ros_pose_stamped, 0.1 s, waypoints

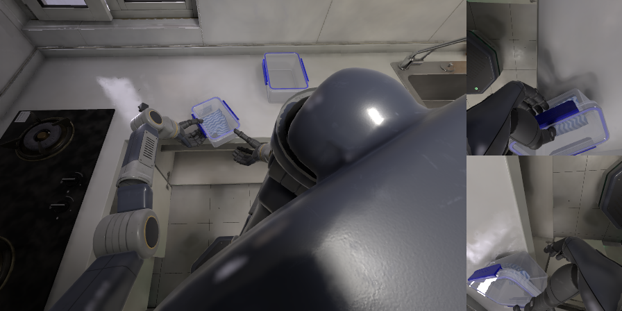R 347 -359 838, 99 7 -11, -11 -2 -99, 96, tips 15 -9 124, 21 103 125, 4 102 125, -13 103 122, -28 102 103. L 497 -301 848, -6 -95 -30, -2 -30 95, 32, tips 15 -23 124, 21 -70 125, 4 -71 125, -13 -71 121, -27 -73 110. Camera 77 -48 1454, 34 -36 -87, -72 -69 0
right_pose: {position: {x: 0.3475, y: -0.3590, z: 0.8375}, orientation: {x: -0.547, y: 0.504, z: -0.457, w: 0.487}}
right_gripper: {position: 0.0960}
right_thumb: {thumb_x: 0.0151, thumb_y: -0.0089, thumb_z: 0.1239}
right_index: {index_x: 0.0209, index_y: 0.1026, index_z: 0.1253}
right_middle: {middle_x: 0.0042, middle_y: 0.1024, middle_z: 0.1253}
right_ring: {ring_x: -0.0126, ring_y: 0.1025, ring_z: 0.1216}
right_little: {little_x: -0.0283, little_y: 0.1019, little_z: 0.1034}
left_pose: {position: {x: 0.4966, y: -0.3014, z: 0.8481}, orientation: {x: 0.806, y: -0.027, z: -0.019, w: 0.591}}
left_gripper: {position: 0.0322}
left_thumb: {thumb_x: 0.0152, thumb_y: -0.0231, thumb_z: 0.1243}
left_index: {index_x: 0.0206, index_y: -0.0698, index_z: 0.1250}
left_middle: {middle_x: 0.0041, middle_y: -0.0706, middle_z: 0.1253}
left_ring: {ring_x: -0.0126, ring_y: -0.0707, ring_z: 0.1214}
left_little: {little_x: -0.0271, little_y: -0.0729, little_z: 0.1096}

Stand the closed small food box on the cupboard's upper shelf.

right_pose: {position: {x: 0.3551, y: -0.3398, z: 0.8297}, orientation: {x: -0.513, y: 0.527, z: -0.486, w: 0.471}}
right_thumb: {thumb_x: 0.0153, thumb_y: -0.0098, thumb_z: 0.1235}
right_index: {index_x: 0.0208, index_y: 0.1022, index_z: 0.1255}
right_middle: {middle_x: 0.0042, middle_y: 0.1026, middle_z: 0.1253}
right_ring: {ring_x: -0.0126, ring_y: 0.1027, ring_z: 0.1216}
right_little: {little_x: -0.0283, little_y: 0.1021, little_z: 0.1033}
left_pose: {position: {x: 0.4954, y: -0.3017, z: 0.8449}, orientation: {x: 0.808, y: -0.024, z: -0.022, w: 0.588}}
left_gripper: {position: 0.0180}
left_thumb: {thumb_x: 0.0156, thumb_y: -0.0318, thumb_z: 0.1234}
left_index: {index_x: 0.0205, index_y: -0.0699, index_z: 0.1250}
left_middle: {middle_x: 0.0041, middle_y: -0.0704, middle_z: 0.1253}
left_ring: {ring_x: -0.0125, ring_y: -0.0707, ring_z: 0.1214}
left_little: {little_x: -0.0272, little_y: -0.0730, little_z: 0.1096}
